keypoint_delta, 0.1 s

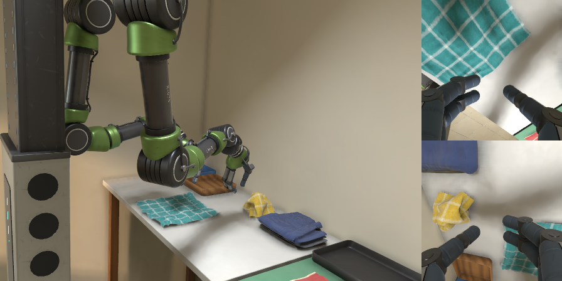R 124 426 1311, 9 95 29, -78 25 -58, 30, tips 0 -24 145, 12 23 146, -12 22 146. L -57 428 1340, 19 97 -16, 96 -21 -16, 30, tips 0 24 146, 12 -24 147, -12 -23 146. Base. Camera 1376, 1 20 98, 100 -6 0

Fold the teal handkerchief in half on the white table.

R486510520504505489494503486t500500500i500500500m500500500 L501511534496504517494499503t500500500i500500500m500500500 B500500500
